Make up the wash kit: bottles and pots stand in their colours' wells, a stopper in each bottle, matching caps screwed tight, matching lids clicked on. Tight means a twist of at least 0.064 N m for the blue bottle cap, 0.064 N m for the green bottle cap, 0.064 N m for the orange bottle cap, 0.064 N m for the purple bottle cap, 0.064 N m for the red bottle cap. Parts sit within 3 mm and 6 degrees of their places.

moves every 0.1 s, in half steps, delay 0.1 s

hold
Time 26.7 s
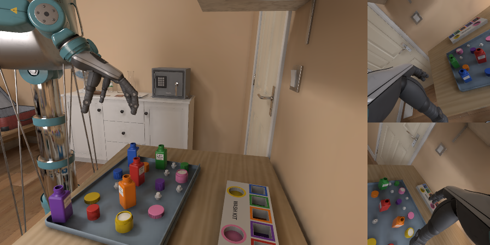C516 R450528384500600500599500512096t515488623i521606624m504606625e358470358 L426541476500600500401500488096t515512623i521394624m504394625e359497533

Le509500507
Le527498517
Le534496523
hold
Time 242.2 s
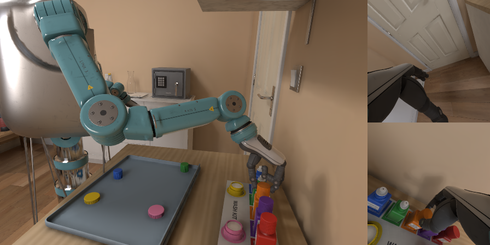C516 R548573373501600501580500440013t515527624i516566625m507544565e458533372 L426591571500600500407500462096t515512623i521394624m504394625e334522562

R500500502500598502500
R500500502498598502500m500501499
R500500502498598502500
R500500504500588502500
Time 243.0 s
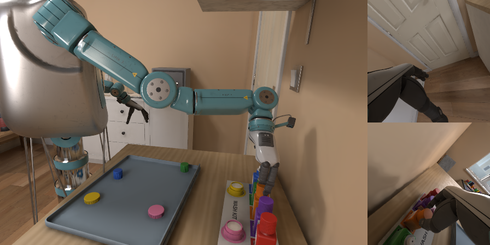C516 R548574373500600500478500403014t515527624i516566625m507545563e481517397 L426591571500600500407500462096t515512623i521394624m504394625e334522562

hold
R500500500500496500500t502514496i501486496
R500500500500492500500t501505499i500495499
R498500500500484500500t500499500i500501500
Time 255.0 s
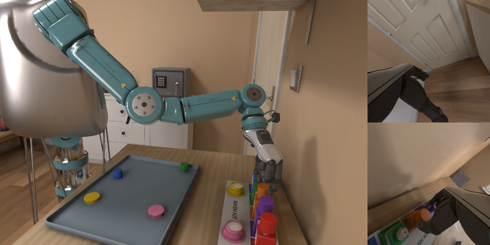C516 R548569373500600500514500401029t514517624i517577626m506544568e471529389 L426591571500600500407500462096t515512623i521394624m504394625e334522562

R454466566500462502500m500500504
R437490586500452500500m500500503
R428510598500444500500m500500502e429550483
R426520603500438502500e429542481
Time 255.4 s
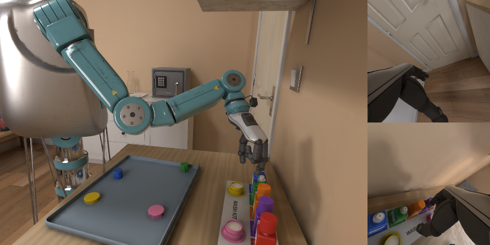C516 R537564388501600500542499409032t515514624i515578626m506543573e458538386 L426591571500600500407500462096t515512623i521394624m504394625e334522562

R428522604502438502500t500501500e433534484
R428524604502436502500e439526484
R428524602502436500500
R428522600502436500500
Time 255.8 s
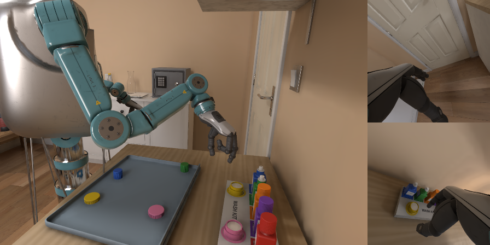C516 R522569409500600500578500438031t515515624i515578626m506543574e445544382 L426591571500600500407500462096t515512623i521394624m504394625e334522562

R430524602502438502500
R430526602500440502500
R435532594500446500500e473506491
R444544577502454500500
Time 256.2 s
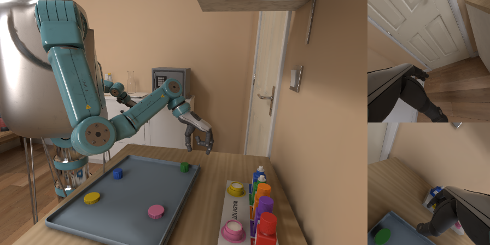C516 R506574430500600499598500478031t515515624i515578626m506543574e438547381 L426591571500600500407500462096t515512623i521394624m504394625e334522562

R461550554502464500500
R479550530502476500500
R491542511502488500500
R498526502
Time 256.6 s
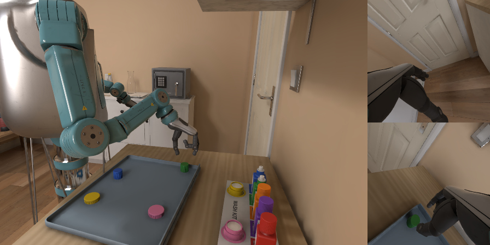C516 R499584440500600500600500501031t515515624i515578626m506543574e434547379 L426591571500600500407500462096t515512623i521394624m504394625e334522562

R500512500500498500500
hold
R500502500
hold
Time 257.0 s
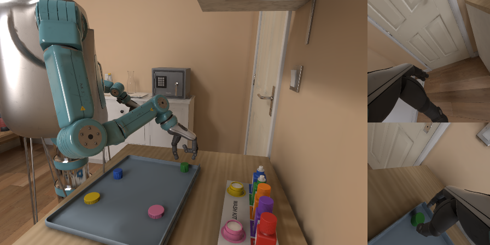C516 R499586441500600500600500503031t515515624i515578626m506543574e434547379 L426591571500600500407500462096t515512623i521394624m504394625e334522562

hold
R500518498t500504500i500495499
R500536498t500505500i500494499
R498540498i500495500
R498530500t500504500i500496500
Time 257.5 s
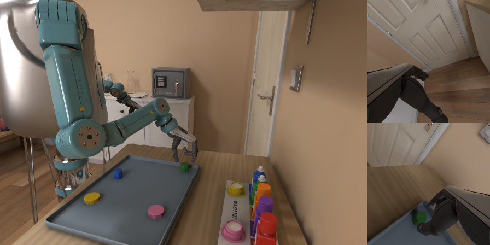C516 R499591440500600500600500502025t515519624i515574625m506543574e432547379 L426591571500600500407500462096t515512623i521394624m504394625e334522562

R500516500t500504500i500496500
Rt500504500i500495500
Rt500504500
R500500500t500504500i500496500
